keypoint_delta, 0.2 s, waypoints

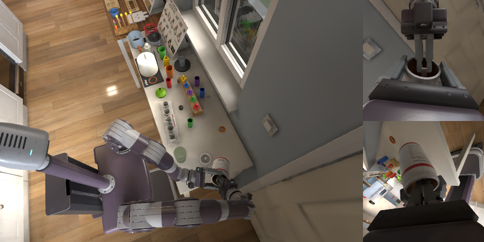R 145 1027 151, -30 74 61, -10 61 -79, 11. L 141 1022 150, 98 -9 -16, -4 76 -65, 82. Base. Camera 1228, -4 90 43, 100 5 0

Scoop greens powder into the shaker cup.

R494491510506526472517510488 L500499500500494507499507493 B500500500
